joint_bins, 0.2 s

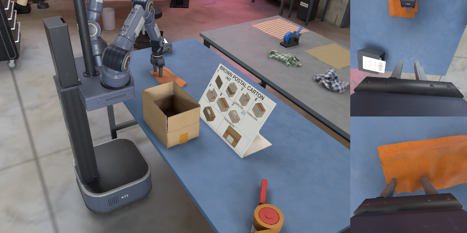R joints -44 75 -15 87 -1 32 38, 420 89 14, 0 0 -100, 2 -100 0, 68. L joints -21 21 -38 112 -9 46 -99, 401 304 213, 1 0 -100, -100 0 -1, 31. Torso joints 590. Base. Camera -367 -1591 1083, 38 69 -61, 88 -47 1

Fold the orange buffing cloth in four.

128 128 128 128 128 128 128 158 128 128 128 128 128 128 128 72 128 128 128 128
